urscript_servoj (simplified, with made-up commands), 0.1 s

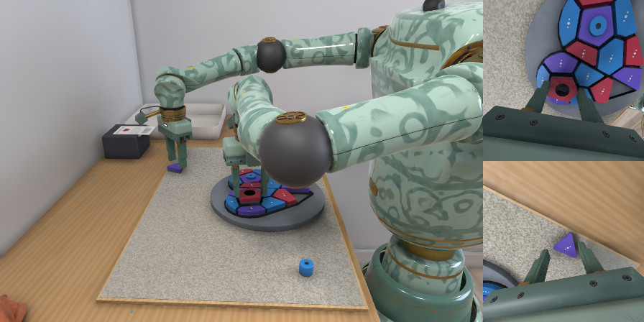R joints 98 10 -104 43 -109 93 -36, 655 -143 44, 0 0 -100, 64 -77 0, 53. L joints 91 24 -89 107 115 -109 43, 445 59 67, 0 0 -100, -97 -25 0, 51. Torso joints 256. Base. Camera 427 756 454, 5 -91 -41, -100 -5 -1
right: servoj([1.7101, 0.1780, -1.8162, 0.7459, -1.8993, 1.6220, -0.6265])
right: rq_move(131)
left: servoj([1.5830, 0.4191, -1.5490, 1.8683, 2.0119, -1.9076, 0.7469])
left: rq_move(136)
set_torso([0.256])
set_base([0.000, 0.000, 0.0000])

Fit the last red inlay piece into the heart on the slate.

right: servoj([1.6905, 0.1732, -1.8152, 0.7322, -1.9006, 1.6022, -0.6248])
left: servoj([1.5548, 0.4176, -1.5542, 1.8604, 1.9743, -1.8931, 0.7346])
left: rq_move(159)
